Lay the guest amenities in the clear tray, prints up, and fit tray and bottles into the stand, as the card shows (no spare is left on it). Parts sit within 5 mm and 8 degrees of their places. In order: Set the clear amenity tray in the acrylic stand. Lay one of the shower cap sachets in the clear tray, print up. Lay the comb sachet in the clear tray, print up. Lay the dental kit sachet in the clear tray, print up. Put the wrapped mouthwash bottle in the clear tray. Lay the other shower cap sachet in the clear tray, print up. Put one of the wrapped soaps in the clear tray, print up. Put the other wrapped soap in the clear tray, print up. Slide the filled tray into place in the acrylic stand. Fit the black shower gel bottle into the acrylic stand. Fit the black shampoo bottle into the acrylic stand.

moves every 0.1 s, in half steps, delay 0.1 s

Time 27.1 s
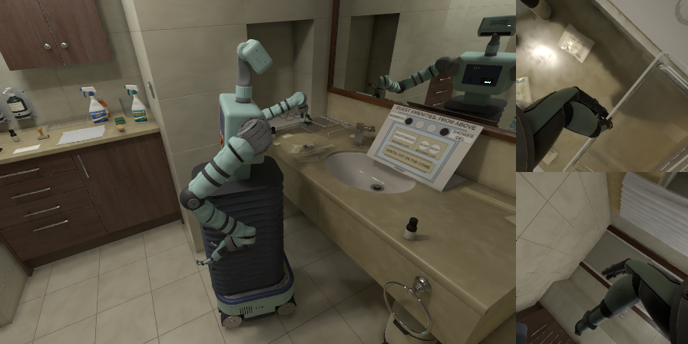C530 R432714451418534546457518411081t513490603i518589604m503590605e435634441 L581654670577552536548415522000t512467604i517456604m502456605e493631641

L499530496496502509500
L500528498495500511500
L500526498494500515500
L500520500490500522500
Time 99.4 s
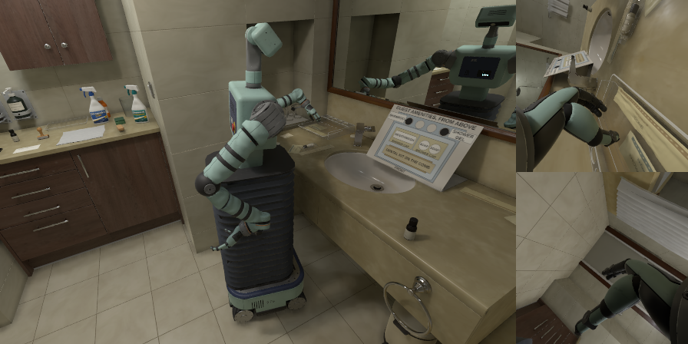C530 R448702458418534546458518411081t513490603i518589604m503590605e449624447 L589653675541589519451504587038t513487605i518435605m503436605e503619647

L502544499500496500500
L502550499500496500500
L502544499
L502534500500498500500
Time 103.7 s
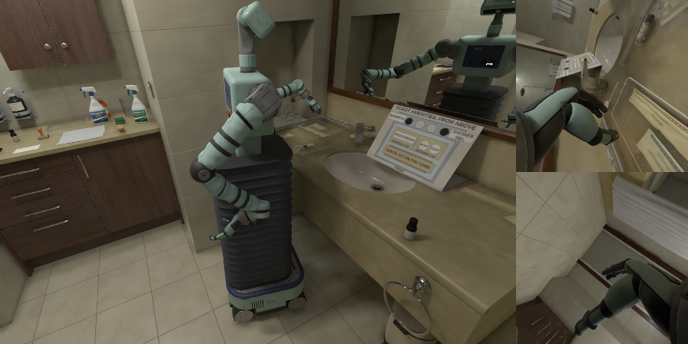C530 R448687458418534546458518411081t513490603i518589604m503590605e447611448 L589638675542589519451505587033t513483604i518438605m503438605e503602647

Lt500496500i500503500m500502500
Lt500499500i500502500
hold
hold
L501496496500502502500
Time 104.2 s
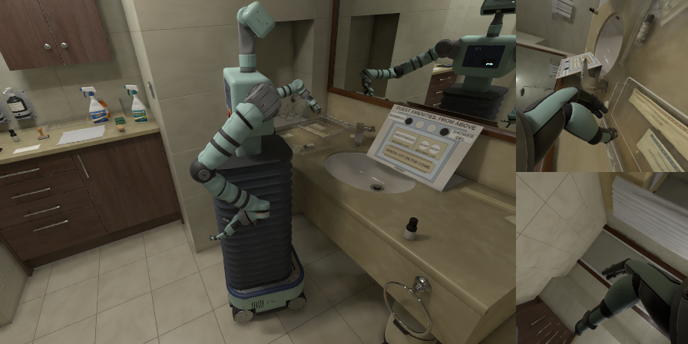C530 R448687458418534546458518411081t513490603i518589604m503590605e447611448 L589638675542589519451505587030t513482605i518440605m503439605e503602647

L505502479501510502500
L514514444505528505500
L521526400506552508500e529498491
R500498498 L520536363506574510500e540494487
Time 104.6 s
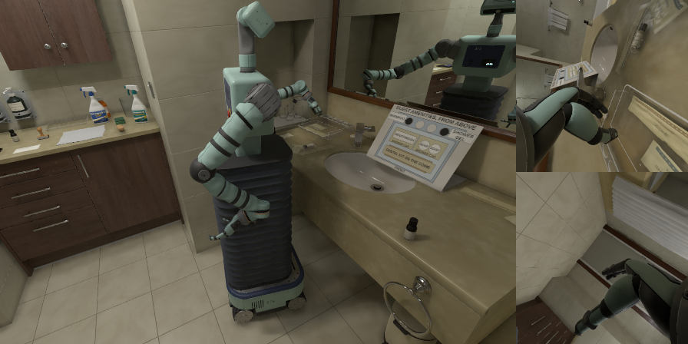C530 R448687458418534546458518411081t513490603i518589604m503590605e447611448 L591641666542590514465501594030t513482605i518440605m503439605e505602646

L509542339505592512500e552496480
L493544329505604512500e558496475
L475544335503608511500e559494471
L458538356500606510500e557492471
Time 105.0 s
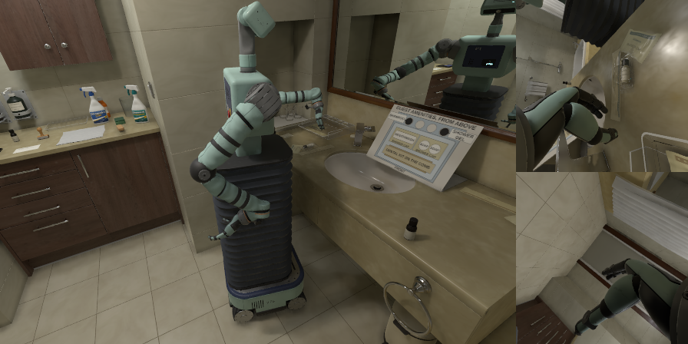C530 R448687458418534546458518411081t513490603i518589604m503590605e447611448 L591651630536593490536496593030t513482605i518440605m503439605e515601642

L448530384495598511500e550490473
L449522415493582511500e543490476
L458516444494562509500e533492482
L473508469496538507500e521492489
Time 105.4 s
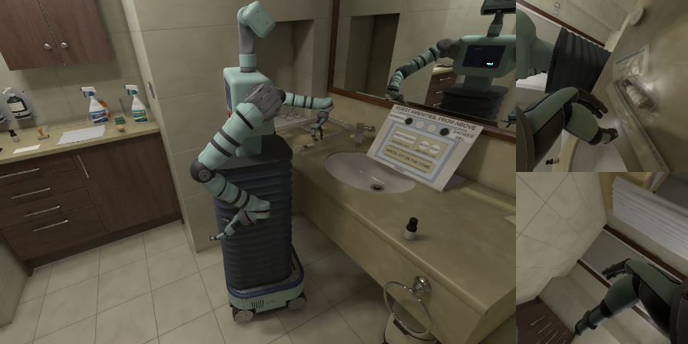C530 R448687458418534546458518411081t513490603i518589604m503590605e447610448 L580658607516594470586502550030t513482605i518440605m503439605e525600637

L487502486499516506500
L497498497500506502500
hold
hold
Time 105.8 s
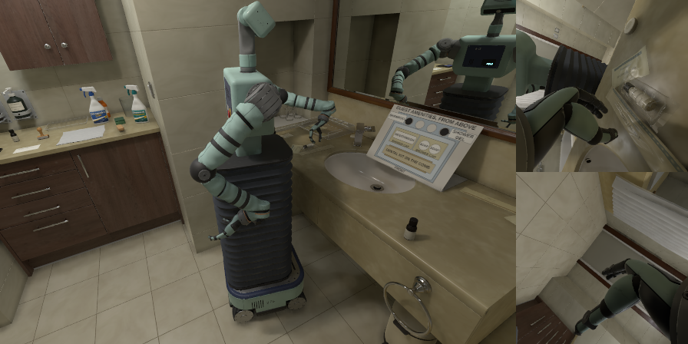C530 R448687458418534546458518411081t513490603i518589604m503590605e447610448 L577659604509594467592505539030t513482605i518440605m503439605e528599635

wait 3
L498498500
hold
hold
L499508498
L495520497500498500500
L493530496
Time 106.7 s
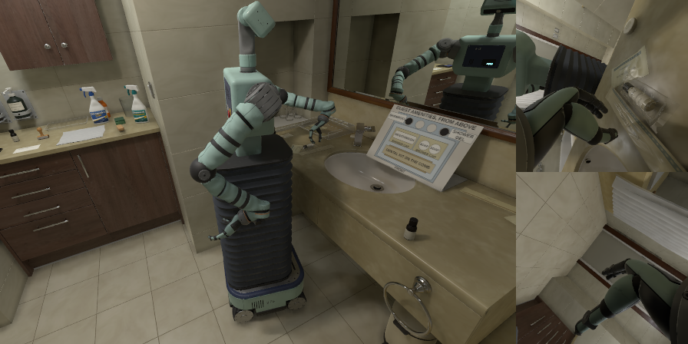C530 R448687458418534546458518411081t513490603i518589604m503590605e447610448 L577660604509594467592505539030t513482605i518440605m503439605e528599635

L491536496
L493532494
L495526497
L496520499
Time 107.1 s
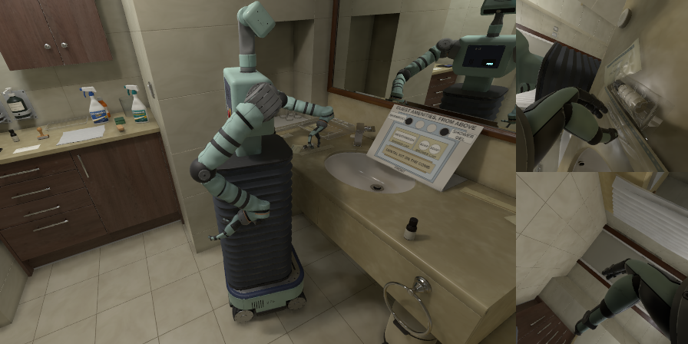C530 R448687458418534546458518411081t513490603i518589604m503590605e447610448 L576667603509594467592505540030t513482605i518440605m503439605e527604632

L496514499
L489506493
L481500487
L470500480
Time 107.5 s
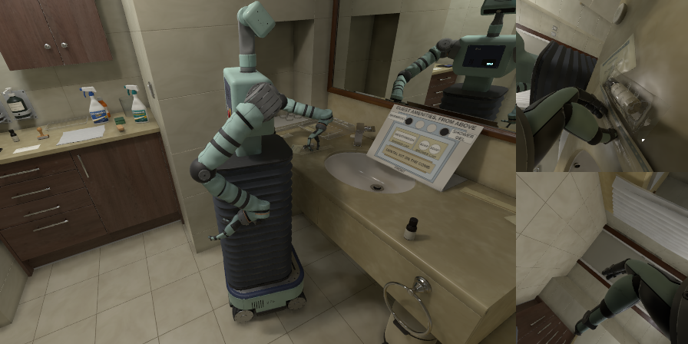C530 R448687458418534546458518411081t513490603i518589604m503590605e447610448 L574671603510594467592505540030t512482605i518441605m503439605e526605631

L462500478i500498500
L461498476
L461498476
L461498476t501499500i500498501
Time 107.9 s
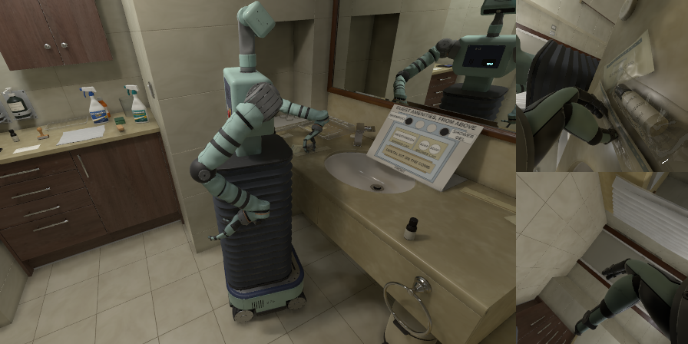C530 R448687458418534546458518411081t513490603i518589604m503590605e447610448 L567671598510594467592504540030t512483605i518440605m503439605e519607635

L461498476
L461498474
L461500476
L461500476
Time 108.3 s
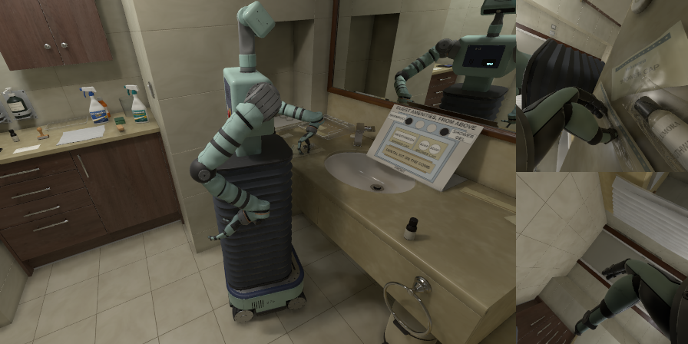C530 R448687458418534546458518411081t513490603i518589604m503590605e447610448 L558671593510594467592504540030t513482605i518439606m503439605e513609638

L463498476
L463498476i500499500
L463500476
L468500480
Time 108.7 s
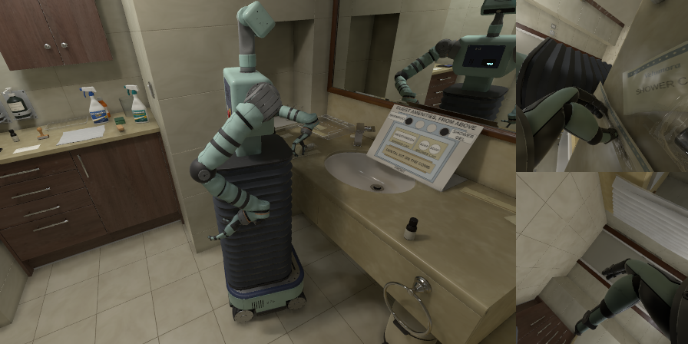C530 R448687458418534546458518411081t513490603i518589604m503590605e447610448 L550671588510594467592504540030t513482605i518439606m503439605e506610639

L477498484
L488492491i500500499
L497484497
L500466500i500501500
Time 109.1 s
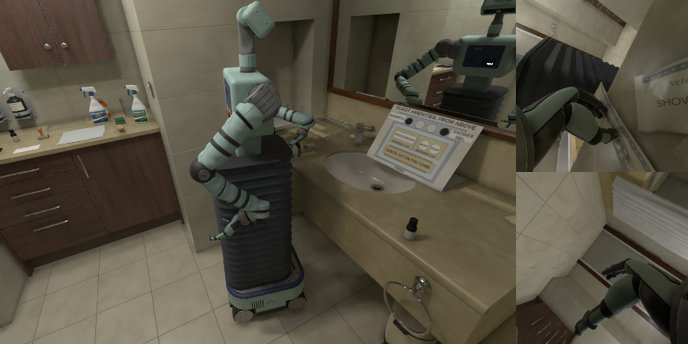C530 R448687458418534546458518411081t513490603i518589604m503590605e447610448 L544670585510594467592504540030t513482605i518439605m503439605e503611640

L500452500
L500450500
L502456499
L502474499
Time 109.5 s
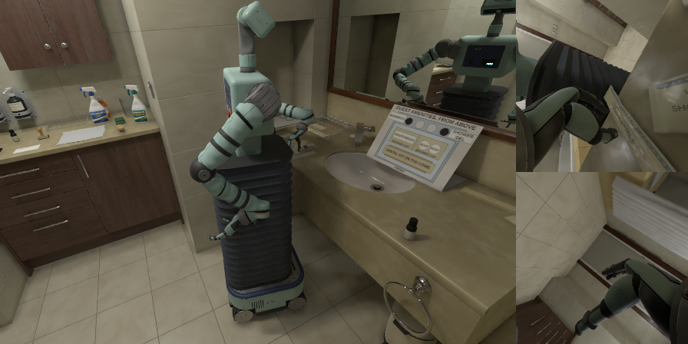C530 R448687458418534546458518411081t513490603i518589604m503590605e447610448 L544662585510594467592504540030t513482605i518439605m503439605e504606644

hold
hold
hold
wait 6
L509498490509498488500
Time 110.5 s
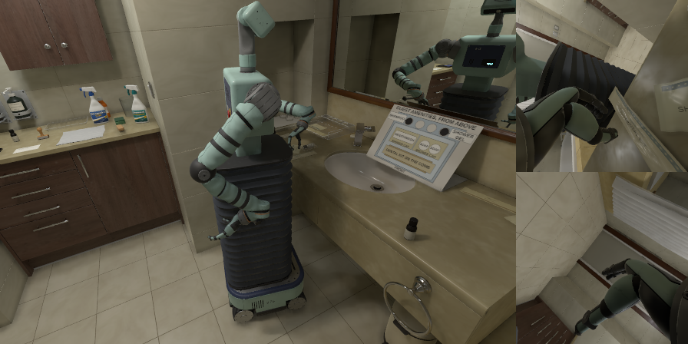C530 R448687458418534546458518411081t513490603i518589604m503590605e447610448 L544659585510594467592505540030t513482605i518440605m503439605e504605645

L519498480518494476500
L530500472525492467500
L535502467531492460500e510524478
L537502466533492459500e514530470
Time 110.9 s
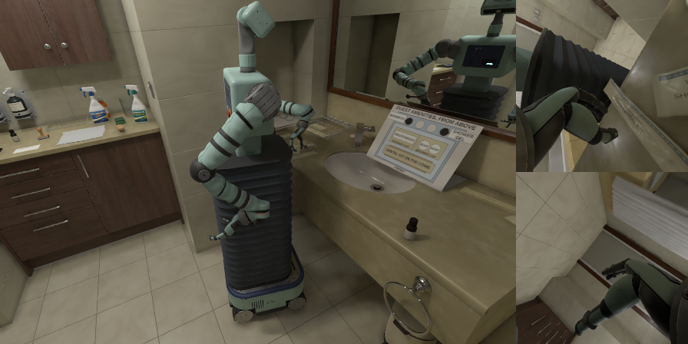C530 R448687458418534546458518411081t513490603i518589604m503590605e447610448 L549659581526594479589485542030t513482605i518440605m503439605e505606643

L538502464533492457500
L538504464533490457500
L538504464533490457500
L539504466533492457500
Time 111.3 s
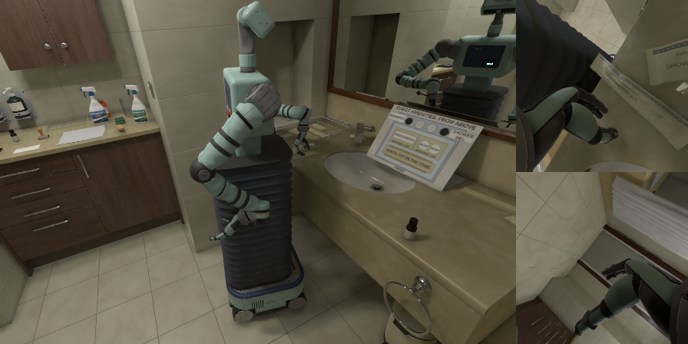C530 R448687458418534546458518411081t513490603i518589604m503590605e447610448 L558660574555583505576448539030t513482605i518440605m503439605e509613636

L539506466533492457500e519540439
L540508465533490457500
L537508466533492457500
L532504471528494464500
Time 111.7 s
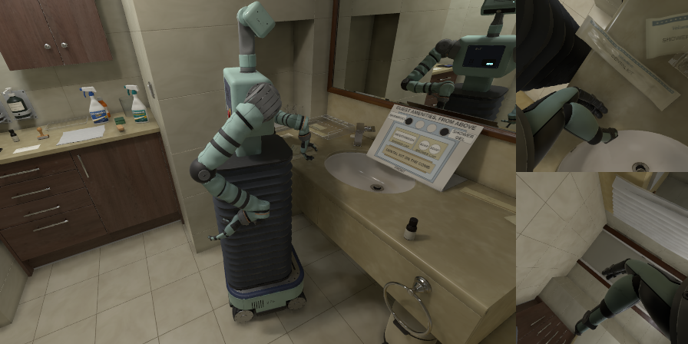C530 R448687458418534546458518411081t513490603i518589604m503590605e447610448 L568661568577557527551418527030t513482605i518440605m503439605e514621623

L524504479521494472500
L513502489512496484500
hold
hold
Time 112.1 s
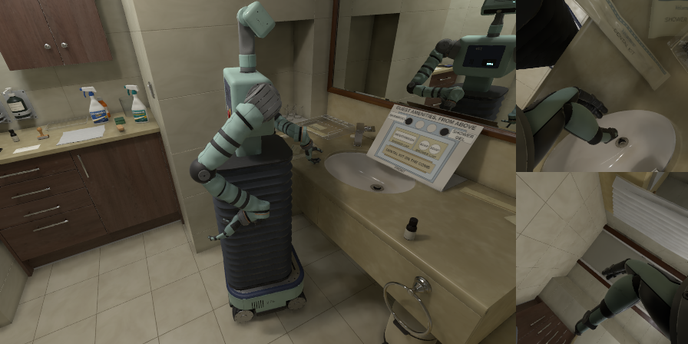C530 R448687458418534546458518411081t513490603i518589604m503590605e447610448 L573661563586535538532406514030t513482605i518440605m503439605e517624613

hold
hold
hold
L501500502
hold
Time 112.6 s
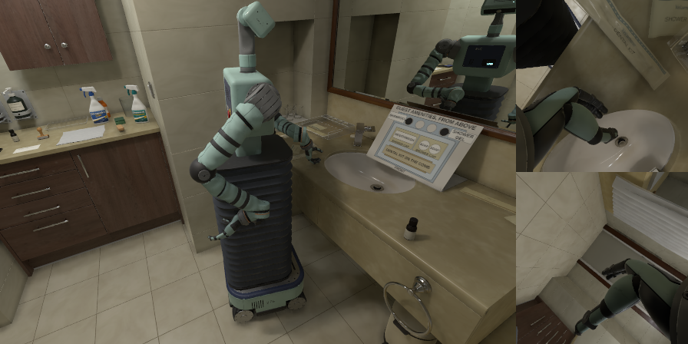C530 R448687458418534546458518411081t513490603i518589604m503590605e447610448 L573662563586534538531406514030t513482605i518440605m503439605e517625613

hold
hold
B497501500
B489505500
B477510499
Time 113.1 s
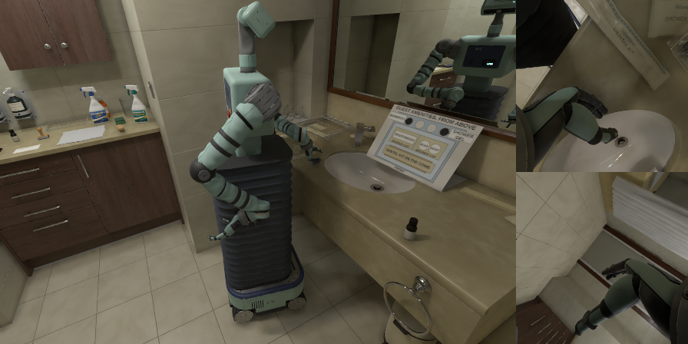C530 R448687458418534546458518411081t513490603i518589604m503590605e446610448 L573662563586535538532406514030t513482605i518440605m503439605e517624614

B465514499
B455518499
B449522499
B446523498
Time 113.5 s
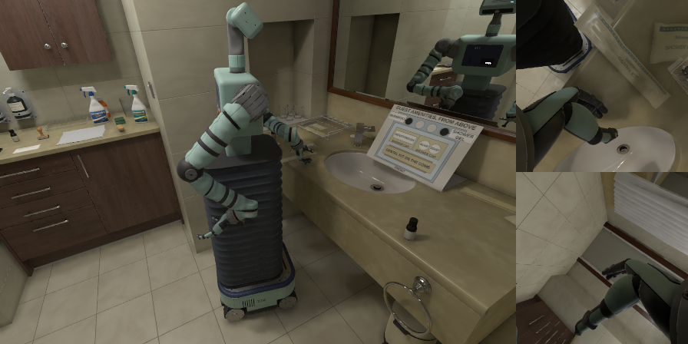C530 R433687461418534546457518411081t513490603i518589604m503590605e431610451 L558662566586535538532406514030t513482605i518440605m503439605e501625617

B445523498
B447522499
B452520499
B460517499
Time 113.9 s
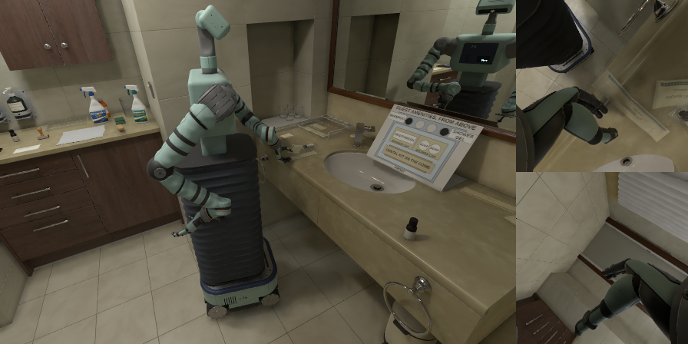C530 R406687466418534547457518412081t513490603i518589604m503590605e405610457 L532662571586534538531406514030t513482605i518440605m503439605e477624621

B470513499
B482508499
hold
hold
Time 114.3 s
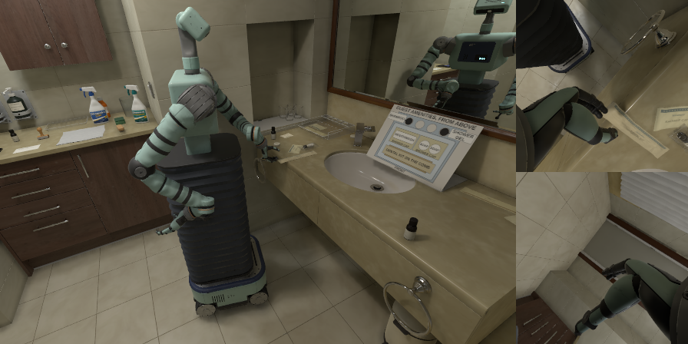C530 R390687470419535547457518412081t513490603i518589604m503590605e390611460 L517661574586534537531406514030t513482605i518440605m503439605e463624624

hold
hold
hold
hold
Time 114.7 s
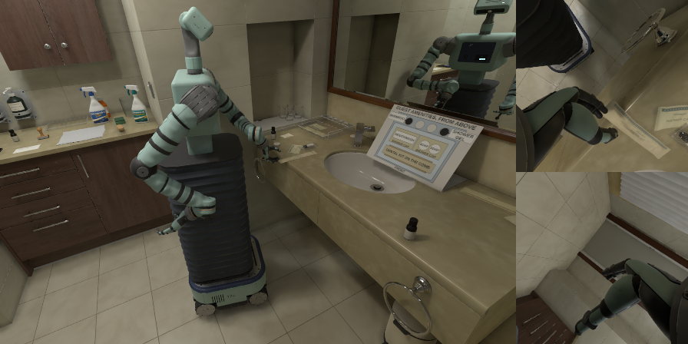C530 R392687469418534547457518412081t513490603i518589604m503590605e390610460 L519662573586535537532406514030t513482605i518440605m503439605e462624624

hold
hold
hold
L504498499
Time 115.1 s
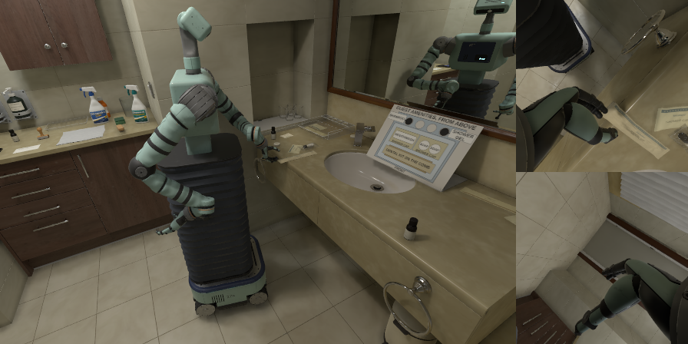C530 R391687469419534547457518412081t513490603i518589604m503590605e390610460 L518662574586534537532406514030t513482605i518440605m503439605e462624624

L506498500
L504498499
hold
L500498500
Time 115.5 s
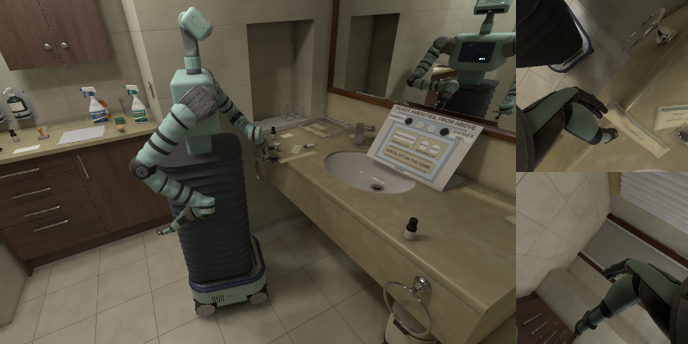C530 R392687469419534547457518412081t513490603i518589604m503590605e390610460 L519662573586534537532406514030t513482605i518440605m503439605e463624624

hold
hold
L500510500
L500522502
L500532500
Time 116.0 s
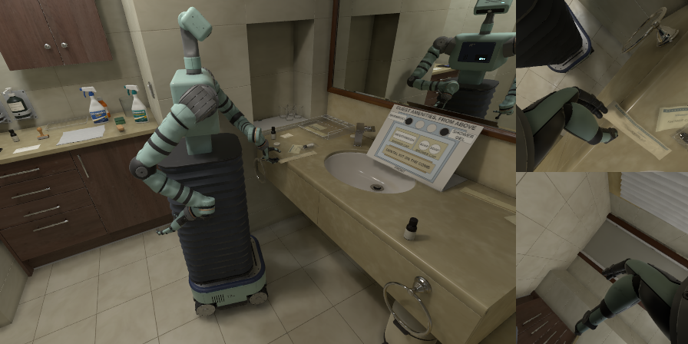C530 R392687469419534547457518412081t513490603i518589604m503590605e390610460 L519664573586534537532406514030t513482605i518440605m503439605e463624624

L500540500
L500536500
L500526502
L501512502
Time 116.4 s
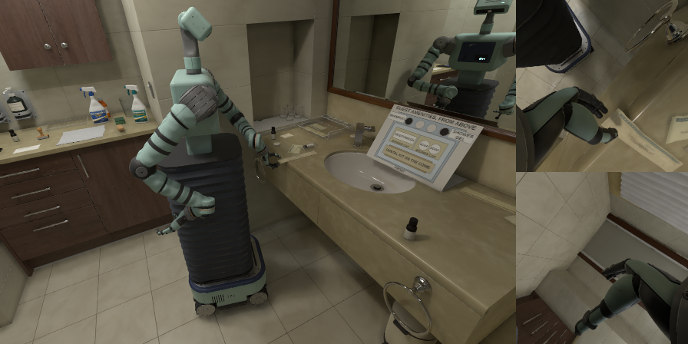C530 R392687469419534547457518412081t513490603i518589604m503590605e390610460 L519672573586534537531406513030t513482605i518440605m503439605e463624623

hold
L500498500
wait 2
L507498504t500495500i500505500m500505500
L516498510500502500500
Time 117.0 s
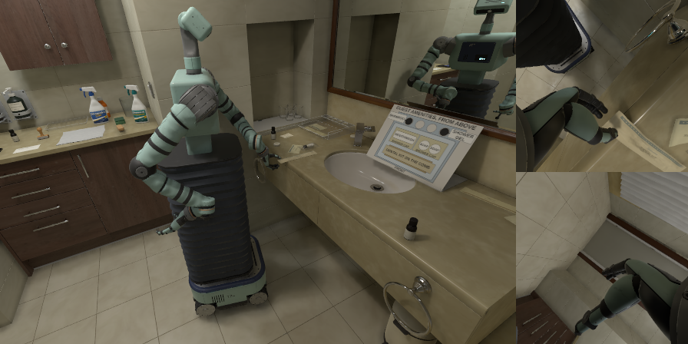C530 R392687469419534547457518412081t513490603i518589604m503590605e390610460 L519673573586534537532406514030t513482605i518440605m503439605e463624623

L523500514t500495500i500506500m500505500
L529500515500502500500t500495500i500506500m500505500
L527498515500502500500i500506500m500505500
L520498511t499495500i500506500m500505500
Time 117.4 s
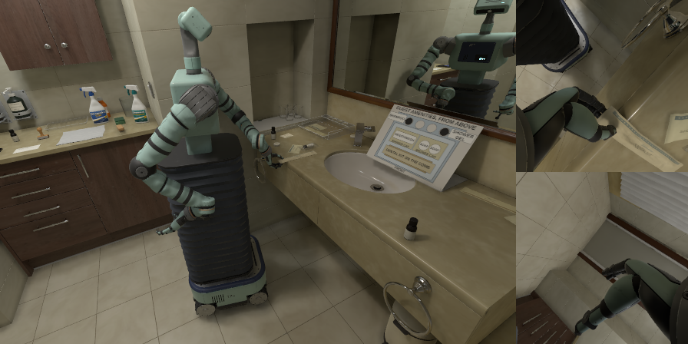C530 R392687469419534547457518412081t513490603i518589604m503590605e390610460 L524673576587534536532406513018t513476605i518446606m503445605e466622625

L511498507t499495500i500506500m500505500
Lt500495500i500506500m500505500
Lt500495500i500506500m500505500
Lt500495500i500507499m500505500
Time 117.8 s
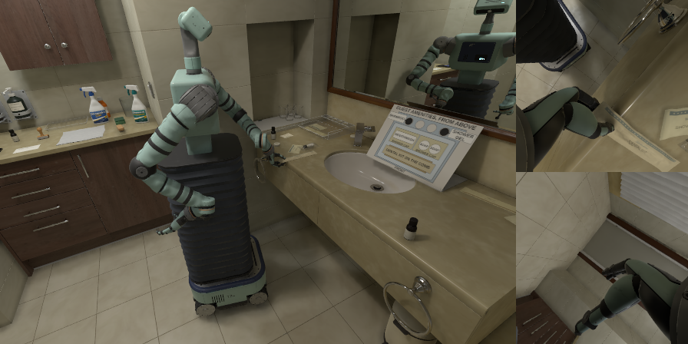C530 R392687469419534547457518412081t513490603i518589604m503590605e390610460 L526673577587534536532406513006t513471605i518453606m503451605e467621626

Lt500494500i500507498m500505500
Lt500493500i500507498m500505500
Lt500492499m500506500
Lt501495498i499502499
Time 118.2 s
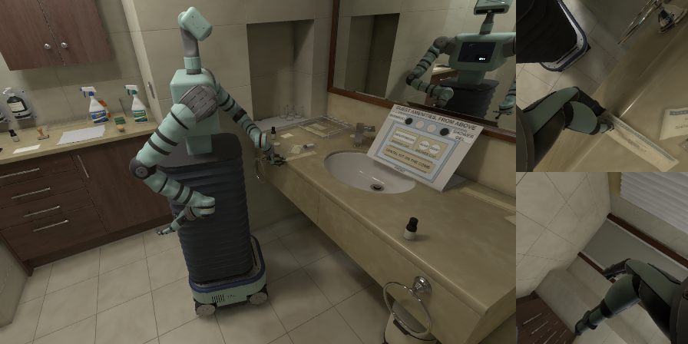C530 R392687469419534547457518412081t513490603i518589604m503590605e390610460 L526673577587534536532406513000t512469606i518457606m503456606e467621626

Lt501489497i499506498m501503498
hold
hold
hold
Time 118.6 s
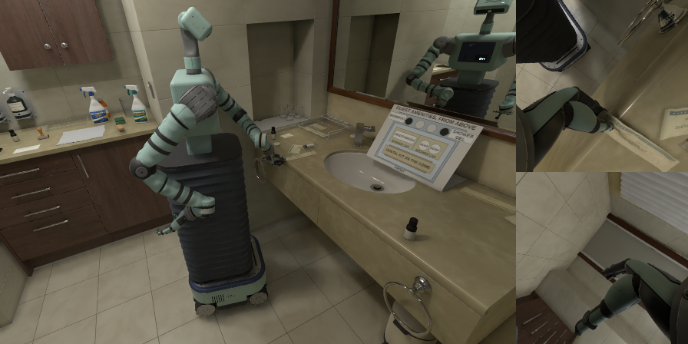C530 R392687469419534547457518412081t513490603i518589604m503590605e390610460 L526673577587534536532406513000t512468606i518456606m503457606e467621626

hold
hold
hold
hold
hold
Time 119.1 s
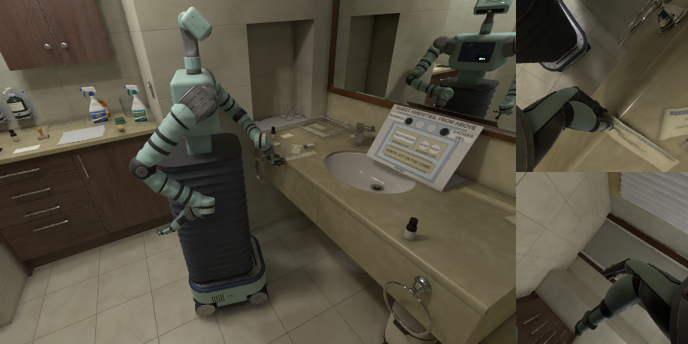C530 R392687469419534547457518412081t513490603i518589604m503590605e390610460 L526673577587534536532406513000t512468606i519456606m504457606e467621626

hold
hold
hold
hold
hold
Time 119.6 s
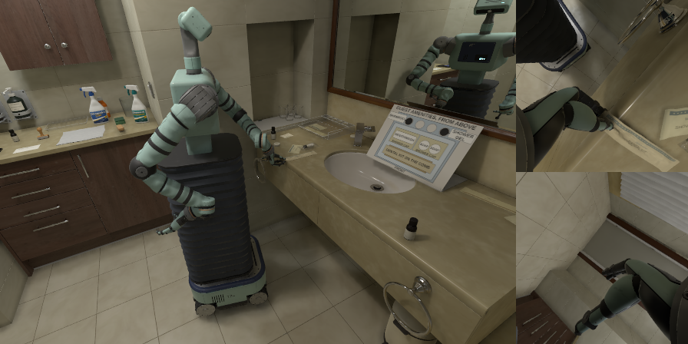C530 R392687469419534547457518412081t513490603i518589604m503590605e390610460 L526673577587534536532406513000t512468606i519456606m504457606e467621626

hold
hold
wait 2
L503480503499502504500
L507460504496502507500
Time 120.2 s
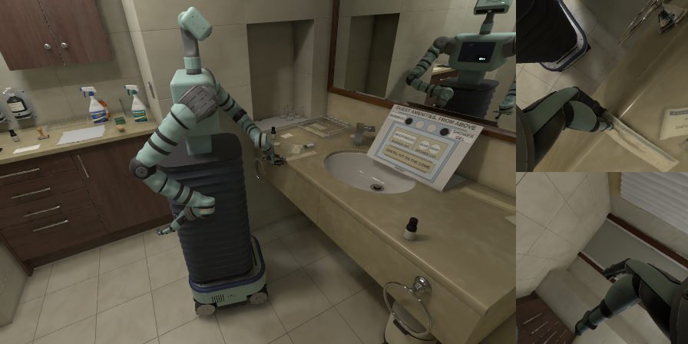C530 R392687469419534547457518412081t513490603i518589604m503590605e390610460 L526673577587534536532406513000t512468606i519456606m504457606e467621626

L509446504495500511500
L513436505495498513500
L517430506495498513500
L519428507495500513500
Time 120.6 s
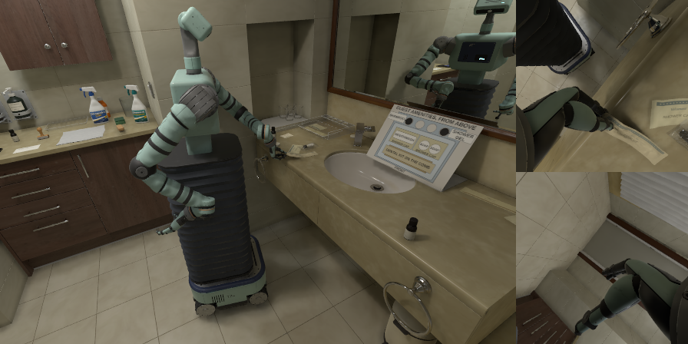C530 R392687469419534547457518412081t513490603i518589604m503590605e390610460 L528663578584542534539409516000t512468606i519456606m504457606e469618628

L524428510497500512500
L532430514497500512500
L539430516495500511500
L543432517496498509500
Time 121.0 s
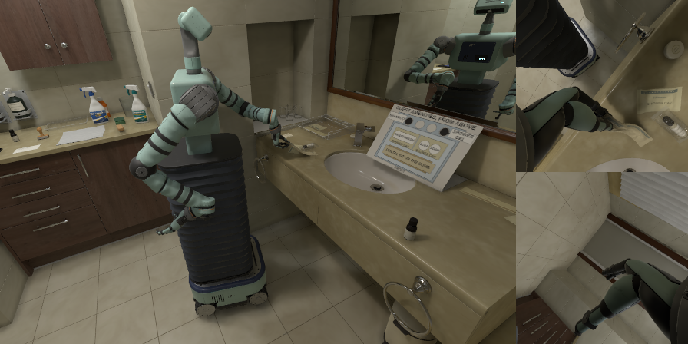C530 R392687469419534547457518412081t513490603i518589604m503590605e390610460 L533647580580551532548414519000t511468606i519457606m504456606e476611630

L545434517498498510500
L547434520498500508500
L545432519496500507500
L541430516496500507500
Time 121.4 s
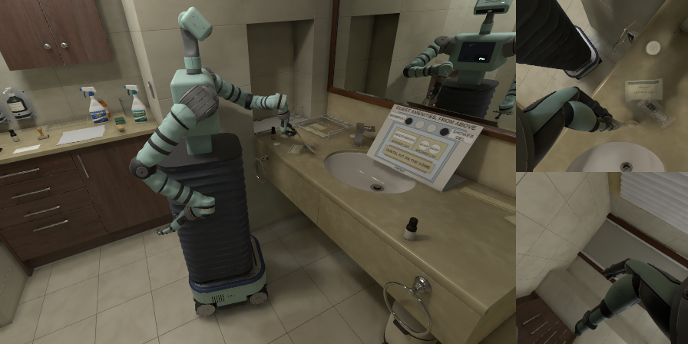C530 R392687469419534547457518412081t513490603i518589604m503590605e390610460 L543633584575558531554418521000t511468606i519457606m504456606e484601631

L535428515496500507500
L528426513497500505500e527448500
L518434509499500504500e521456499
L511448505499500504500
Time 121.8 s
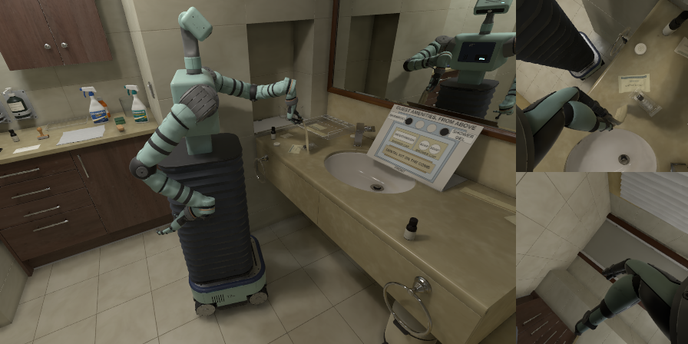C530 R392687469419534547457518412081t513490603i518589604m503590605e390610460 L551618587572563529558422524000t511468606i519457606m504456606e491589632

L506470501
hold
hold
L498498501
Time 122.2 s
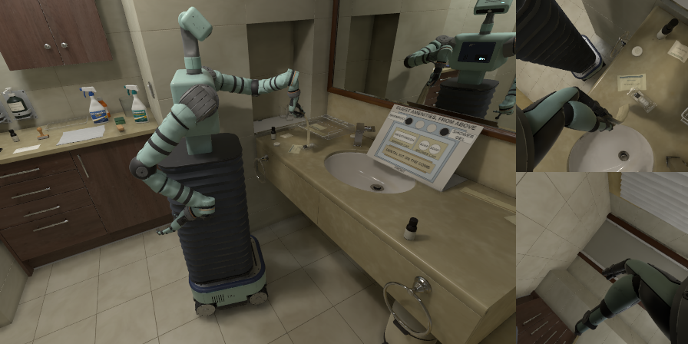C530 R392687469419534547457518412081t513490603i518589604m503590605e390610460 L553611588571564529560423524000t511468606i519457606m504456606e493584631

hold
B507500494
B520500484
Lt502489497 B533500473
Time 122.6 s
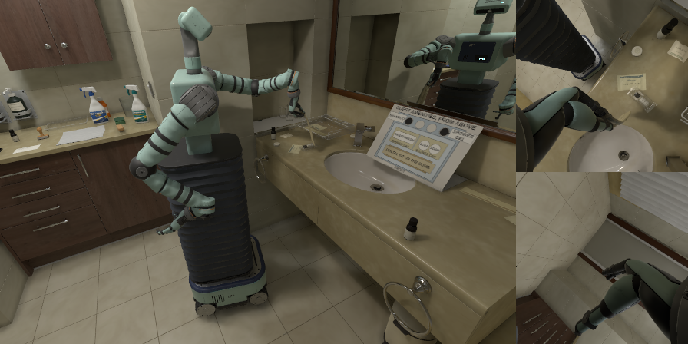C530 R392687470419534548456518412081t513490603i518589604m503590605e391610460 L553611587571564528559423524000t511468606i519457606m504456606e495584631

B545500464
B553500457
B557499454
B556499455
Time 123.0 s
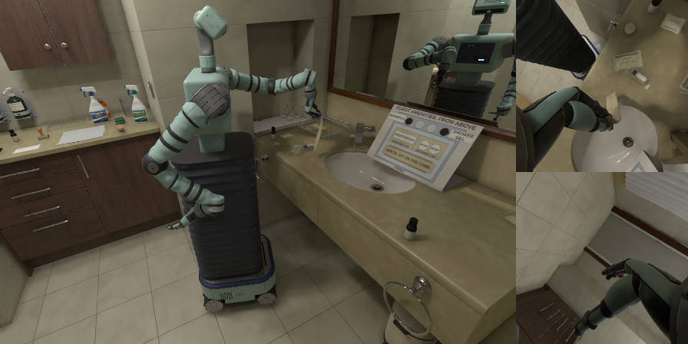C530 R404687478424534556447518417081t513490603i518589604m503590605e401611469 L577611578574564521562423517000t511468606i519457606m504457606e523584627

B550500460
B541500467
B529500477
B515500488
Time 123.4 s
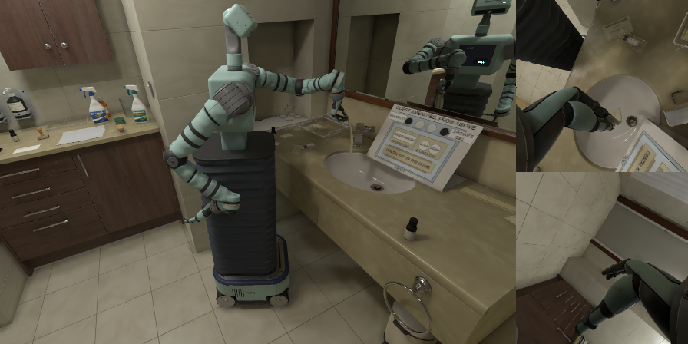C530 R420687485432534565437518424081t513490603i518589604m503590605e415610476 L604612563575565511564424510000t511468606i519457606m504457606e555584619

hold
hold
hold
hold
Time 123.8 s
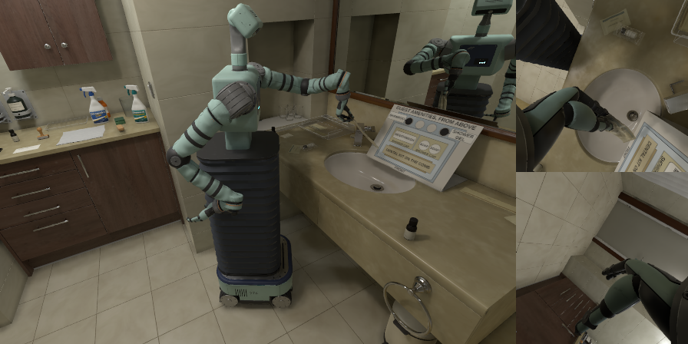C530 R421687486433534566436518426081t513490603i518589604m503590605e417610477 L607611560576564510564423508000t511468606i519457606m504457606e561584618

hold
hold
L494474500
L481446501
